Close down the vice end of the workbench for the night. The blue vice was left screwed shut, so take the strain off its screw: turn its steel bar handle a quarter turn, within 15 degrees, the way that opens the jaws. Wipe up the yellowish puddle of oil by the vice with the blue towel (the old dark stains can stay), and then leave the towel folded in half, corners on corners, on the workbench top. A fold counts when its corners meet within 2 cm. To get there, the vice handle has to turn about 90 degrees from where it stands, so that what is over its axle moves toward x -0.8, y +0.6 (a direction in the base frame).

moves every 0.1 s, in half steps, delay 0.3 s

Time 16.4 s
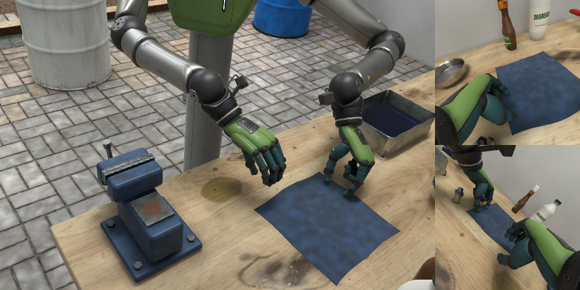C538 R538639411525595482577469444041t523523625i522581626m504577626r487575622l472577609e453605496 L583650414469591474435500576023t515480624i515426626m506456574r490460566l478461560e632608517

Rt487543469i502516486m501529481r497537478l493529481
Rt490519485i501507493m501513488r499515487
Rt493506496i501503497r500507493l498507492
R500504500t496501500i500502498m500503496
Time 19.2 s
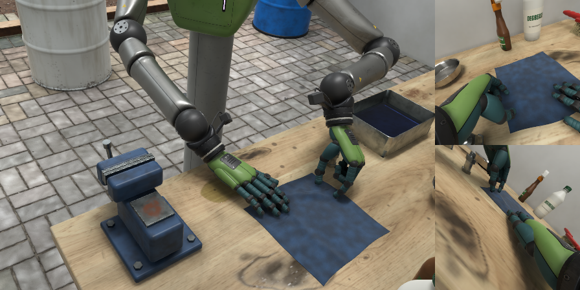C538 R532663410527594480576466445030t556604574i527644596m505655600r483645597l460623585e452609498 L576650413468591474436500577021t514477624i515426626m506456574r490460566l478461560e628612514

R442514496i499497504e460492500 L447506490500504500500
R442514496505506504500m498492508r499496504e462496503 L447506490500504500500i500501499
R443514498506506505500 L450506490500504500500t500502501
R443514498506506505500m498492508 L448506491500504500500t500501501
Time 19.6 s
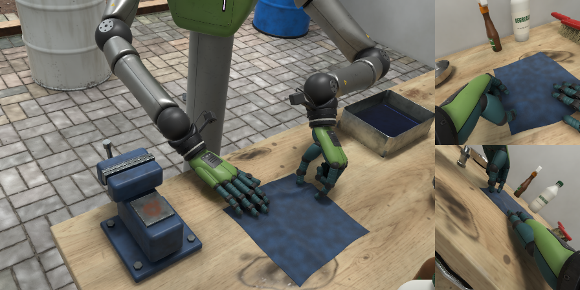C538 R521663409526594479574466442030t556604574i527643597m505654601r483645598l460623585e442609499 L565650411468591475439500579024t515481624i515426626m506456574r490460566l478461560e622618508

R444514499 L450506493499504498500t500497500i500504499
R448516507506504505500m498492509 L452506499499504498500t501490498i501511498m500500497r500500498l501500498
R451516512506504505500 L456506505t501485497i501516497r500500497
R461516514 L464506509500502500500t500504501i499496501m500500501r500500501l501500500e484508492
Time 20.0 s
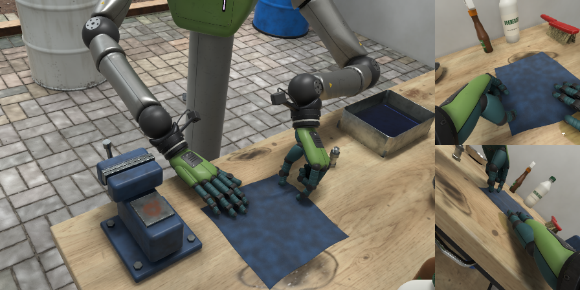C538 R510663408526594478572466440029t556604574i527643597m505654601r482645598l460623585e434609500 L555650409467591476441500581024t515480624i515427625m506456574r490460566l478461560e615623503

R468514517i500498503 L473504510t499510502m500500502r500500502
R474514519m499491509r499497503 L480502513t499515503
R477514520 L480504517t498513502i499494501l500500501
R478514521m500491509 L482504519t498511501i500498500
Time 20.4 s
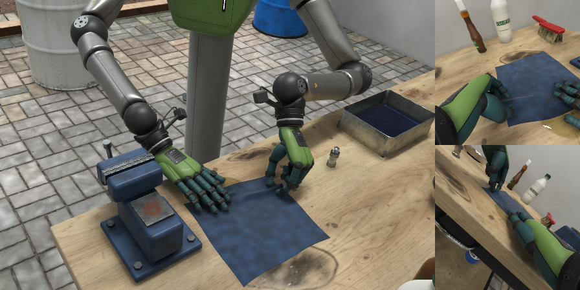C538 R502663410526594477571466439030t556604574i526643597m504654601r482645598l460623585e426610503 L546651410467591477443500582010t516470623i516434624m506457573r490460565l479461558e609626500

R480516523r500497503 L483506520
R480516523i500498502m501491509r501497503 L484506522t497507500
R481514524 L484506522
R481514524m501490510e475490506 L484506522t497504500
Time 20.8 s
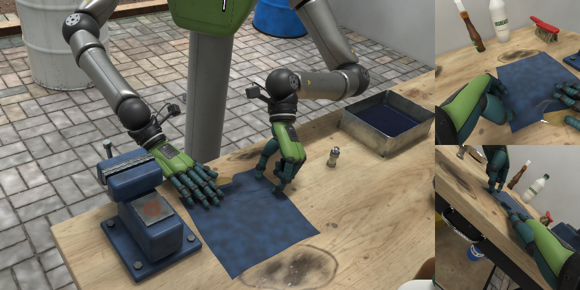C538 R498663414525594477571466439030t556604574i526643597m503654601r481644598l460623585e420610505 L542650414466591477443500582025t516481625i515426625m506456574r490460566l479461560e608627500

R482514526m501490510 L487506522
R485514526i501498502m502490510 L488506524t497503500
R489516528r501498503 L490506527t496502500
R490516530 L493506528
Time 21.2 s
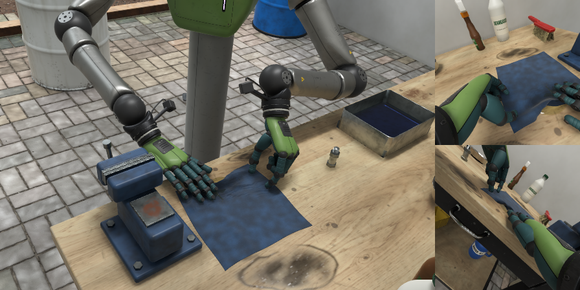C538 R494663418525594477571466439030t556604574i526643597m503654601r482644598l460623585e414609507 L539650418466591477443500582026t516482624i515426625m506456574r490460566l479461560e607629501

R493514530506500505500 L495506526t496502501
R496514531 L496506525t496502501
R498514531 L500506527
R501514532m503489511 L503506528t495503500
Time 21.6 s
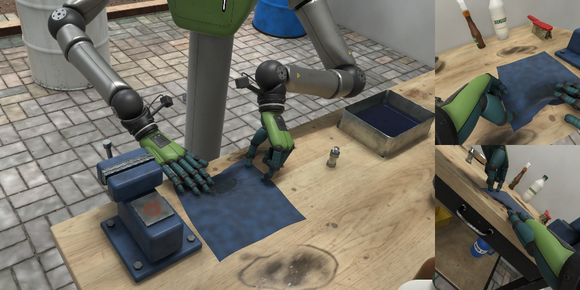C538 R492663423525594477571466438030t556604574i527643597m503654601r482645597l460623585e409609510 L537650424466591476443500582025t516481624i515426625m506456574r490460566l479461560e607630503

R501514532 L503506528e515496514
R502514533i501498501m504489511 L505506526e514494512
R504514532 L505506526e514496515
R504514532m504489511 L505506526t495504500
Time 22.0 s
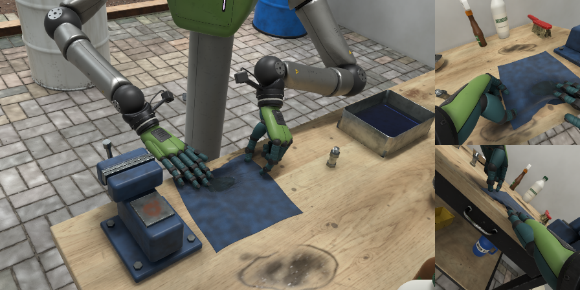C538 R493663428525594477570466438030t556604574i527643597m503654601r482645598l460623585e405610513 L537650429466591477443500582023t516479625i515426625m506456574r490460566l479461560e608630506

R503514530m505489511r501497502 L504506525t494505500
R502514526i500498502m505489512 L504506519
R502514519 L504506515
R501514512i500499502m505488512
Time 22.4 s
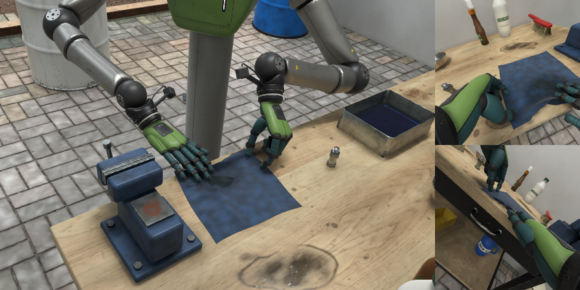C538 R493663434525594477570466438029t556604574i527642597m503654601r482645598l460623585e403612516 L538650434466591476443500582023t516479625i515426625m506456574r490460566l479461560e611629508

Ri501500502r501498503
R500514507i501499502
Ri501499501
Ri500499501 Lt494504499
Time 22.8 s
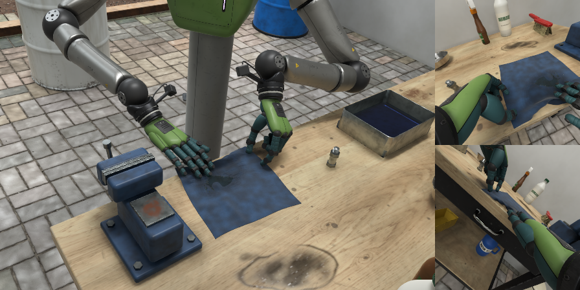C538 R493663436525594477570466438030t556604574i527643597m503654601r482644597l460623585e402613518 L538650437466591476443500582023t515480625i515426625m506456574r490460566l479461560e612629510

Rm505488511
R500510507
R500500507m505487512 L501500502
R501486504r501498502 L501492502
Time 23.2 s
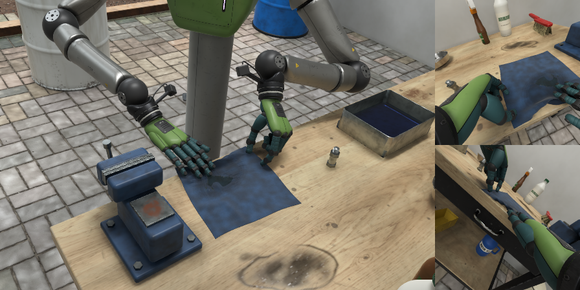C538 R493663436526594477570466438030t556604574i527643597m504654602r482644598l460623585e402613518 L538650437466591477443500582024t515480624i515426625m506456574r490460566l479461560e612629510

R502464499i500500499r501500501e494470482 L503482500
R503446488506500505500i500501499m503492507r500502498 L504474495t502499501
R512440466514506502500m499502499r499502498 L508478481500504500500t505497501
R522442449521510502500i500501499m496509492r499502497 L513486470500508500500
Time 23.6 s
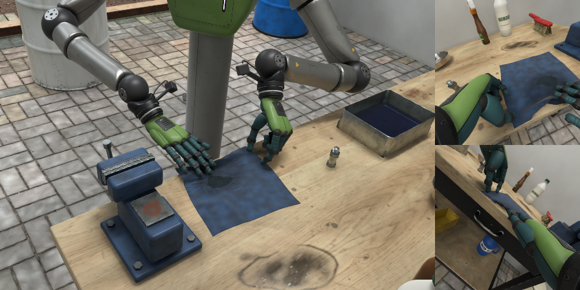C538 R494660437525595479571467437026t556604574i527642598m507647608r483642600l460623585e402612517 L538649437467591477443500582027t510483624i515426625m506456574r490460566l479461560e612629510

R527446435524512502500m496510491r499503497 L518494464500510500500
R527450430524512502500m497507493 L517498462500510500500t501499500
R527454430524512502500 L516504465500508500500
R529452428523514500500m500501498r500501498 L514510472498508501500
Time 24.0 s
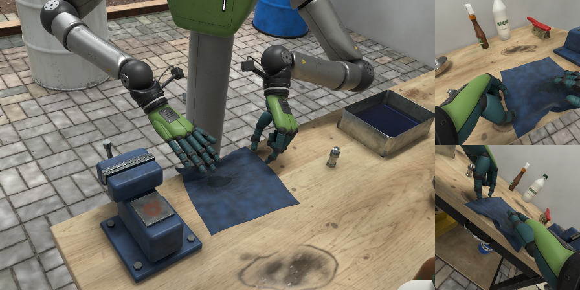C538 R497648429522597489568476431027t556604574i527643597m506648608r483643600l460623585e405604509 L541645432466591478446500584024t514481625i515426625m506456574r490460566l479461560e613627508

R529454431523514500500r500500499 L508514487
R526458438523512500500r500499500e588442457 L502516496e504496502
R520470453516510501500e572442469 L499518498
R509480468508506501500e548460481 L500516500
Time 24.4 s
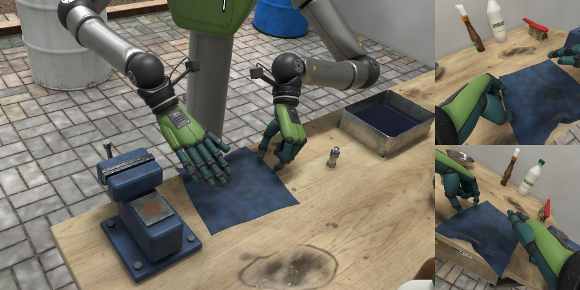C538 R503638414521598505561491421029t556604574i527644597m504653603r482645597l460623585e421595497 L544647426464591480451500587024t515480625i515426625m506456574r490460566l479461560e616624507

R502490486 L498512501
R501496494500502500500 L498508501
hold
hold
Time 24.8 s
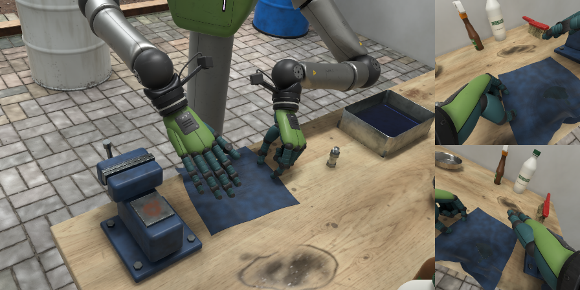C538 R507632406521597515557500418030t556604574i527644597m505653602r482644597l460623585e437584490 L544650426464591480451500587024t515480625i515426625m506456574r490460566l479461560e617623508

hold
L500504500
Ri500499501
Rt514488507i497493507m499489510r500497504l500500501
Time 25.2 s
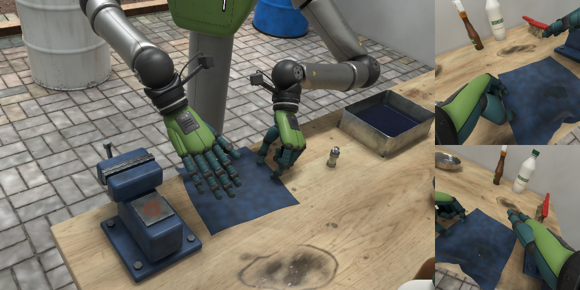C538 R507632406522597515556500417030t556604574i527644597m505653602r482644597l460623585e438584490 L544650426464591480451500587023t515480624i515426625m506456574r490460566l479461560e617624508

Rt523461524i493481517m499443524r501466521l501490509
Rt510432541i490472521m500403501r505418514l508453519
Rt471412544i491473518m502408467r507403473l516422497
Rt441418527i495479511m503448450r506433452l516432468
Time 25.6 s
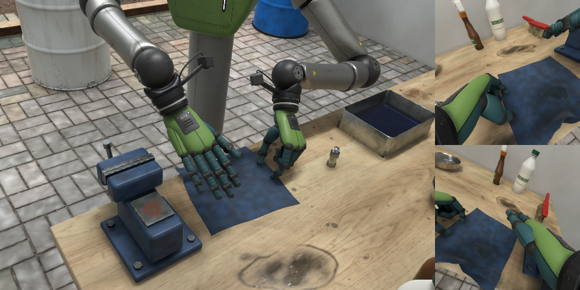C538 R507632406522597514556500417030t563598578i525640601m504646608r482642600l460623585e438584490 L544650426464591480451500587023t515480624i515426625m506456574r490460566l479461560e617624508

Rr503476459l519466458
Rt471474498l508494477
Rt489491498r500499493l502499492
Rt495497499r500500495l500500496
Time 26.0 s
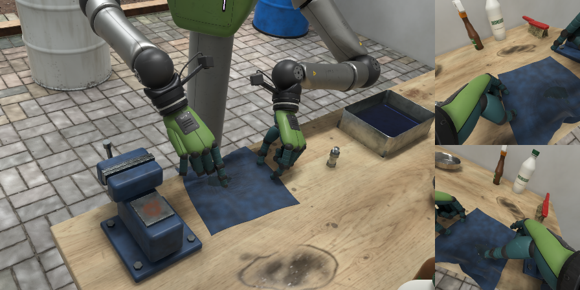C538 R507632406522597514556500417058t535503626i515608622m506545581r490541578l476541576e438584490 L544650426464591480451500587023t515480624i515426625m506456574r490460566l479461560e617624508

hold
hold
hold
hold
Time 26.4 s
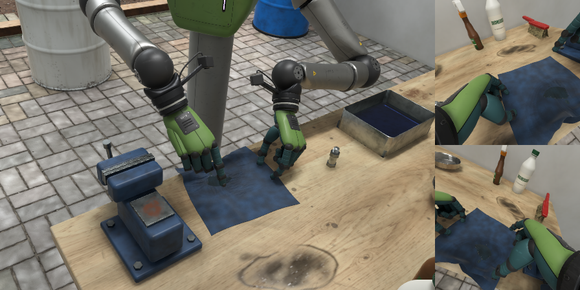C538 R507632406522597514556500417072t516488623i515606623m506544575r490540567l479539560e438584490 L544650426464591480451500587024t515480624i515426625m506456574r490460566l479461560e617624508

hold
hold
hold
hold
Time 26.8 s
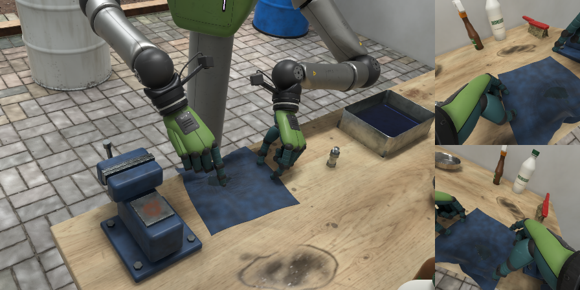C538 R507632406522597514556500417072t515488623i515606623m506544575r490540566l478539559e438584490 L544650426464591480451500587024t515480624i515426625m506456574r490460566l479461560e617624508

Lt499499499
hold
hold
L500504500t499499500
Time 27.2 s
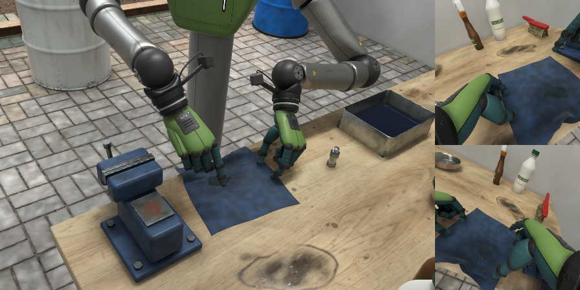C538 R507632406522597514556500417072t515488623i515606623m506544575r490540566l478539559e438584490 L544650426464591480451500587024t515480624i515426625m506456574r490460566l479461560e617624508

hold
hold
hold
Lt499499501
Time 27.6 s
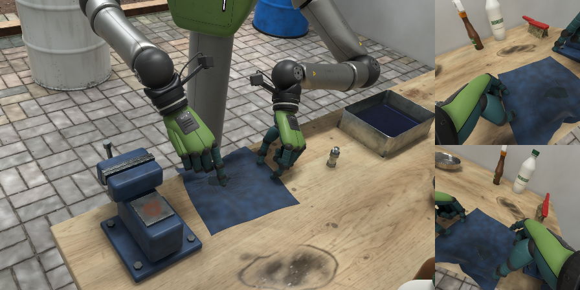C538 R507632406522597514556500417072t515488623i515606623m506544575r490540566l478539559e438584490 L544650426464591480451500587024t515480624i515426625m506456574r490460566l479461560e617624508

hold
hold
hold
hold
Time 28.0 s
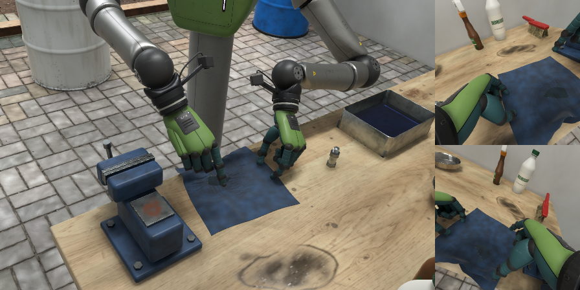C538 R507632406522597514556500417072t515488623i515606623m506544575r490540566l478539559e438584490 L544650426464591480451500587023t515480624i515426625m506456574r490460566l479461560e617624508

hold
hold
hold
hold
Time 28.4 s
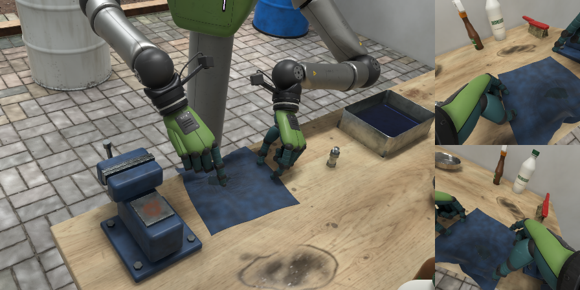C538 R507632406522597514556500417072t515488623i515606623m506544575r490540566l478539559e438584490 L544650426464591480451500587023t515480625i515426625m506456574r490460566l479461560e617624508

Lt498499499
hold
hold
hold
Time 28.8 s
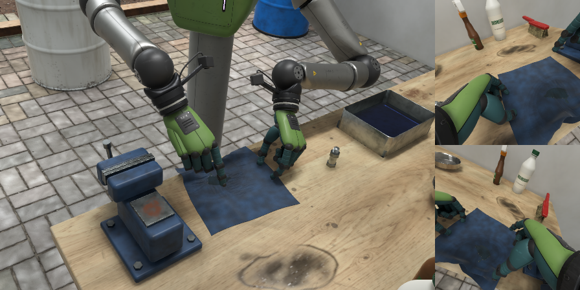C538 R507632406522597514556500417072t515488623i515606623m506544575r490540566l478539559e438584490 L544650426464591480451500587023t515480625i515426625m506456574r490460566l479461560e617624508

hold
hold
Lt498499500
hold
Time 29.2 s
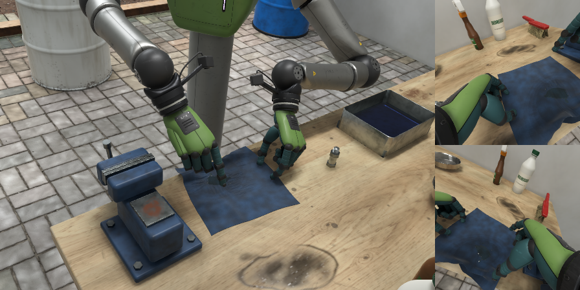C538 R507632406522597514556500417072t515488623i515606623m506544575r490540566l478539559e438584490 L544650426464591480451500587023t515480624i515426625m506456574r490460566l479461560e617624508

hold
hold
Rt500501500i500498501
R499502498500500503500t500506501i500487502
